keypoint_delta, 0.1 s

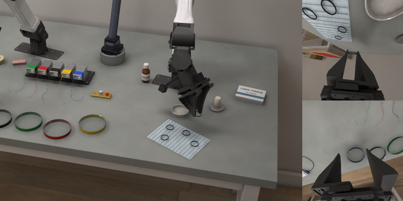R -547 960 1443, 5 100 3, 92 -3 -39, 75. L 171 1008 1287, 45 73 -51, 74 2 67, 25. Camera 1079, 1 60 80, 100 -2 0

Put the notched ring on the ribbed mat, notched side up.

L493503484482500481482500495
